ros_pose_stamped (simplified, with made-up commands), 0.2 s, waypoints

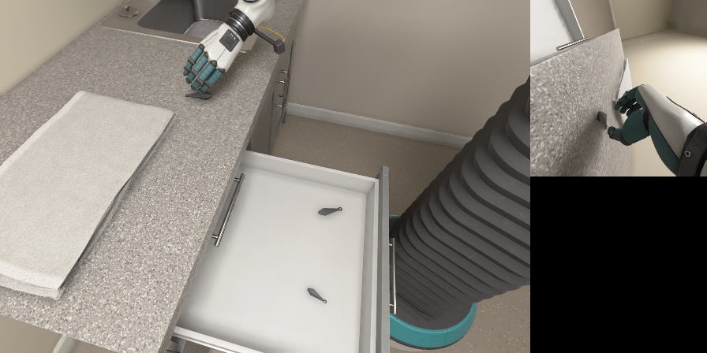R 363 -744 339, 47 -45 -76, 82 54 19, 36, tips 15 22 124, 21 72 126, 4 72 125, -12 73 122, -27 75 109. Camera 710 -259 763, -46 -36 -81, -66 75 4
pose: {position: {x: 0.3634, y: -0.7441, z: 0.3386}, orientation: {x: 0.473, y: 0.809, z: -0.082, w: 0.339}}
gripper: {position: 0.0355}
thumb: {thumb_x: 0.0152, thumb_y: 0.0217, thumb_z: 0.1245}
index: {index_x: 0.0210, index_y: 0.0721, index_z: 0.1256}
middle: {middle_x: 0.0041, middle_y: 0.0723, middle_z: 0.1251}
ring: {ring_x: -0.0125, ring_y: 0.0726, ring_z: 0.1218}
little: {little_x: -0.0273, little_y: 0.0751, little_z: 0.1092}

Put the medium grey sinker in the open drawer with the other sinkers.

pose: {position: {x: 0.3645, y: -0.7431, z: 0.3124}, orientation: {x: 0.474, y: 0.796, z: -0.109, w: 0.360}}
gripper: {position: 0.0358}
thumb: {thumb_x: 0.0153, thumb_y: 0.0214, thumb_z: 0.1245}
index: {index_x: 0.0210, index_y: 0.0723, index_z: 0.1257}
middle: {middle_x: 0.0041, middle_y: 0.0720, middle_z: 0.1249}
ring: {ring_x: -0.0125, ring_y: 0.0725, ring_z: 0.1218}
little: {little_x: -0.0273, little_y: 0.0750, little_z: 0.1092}
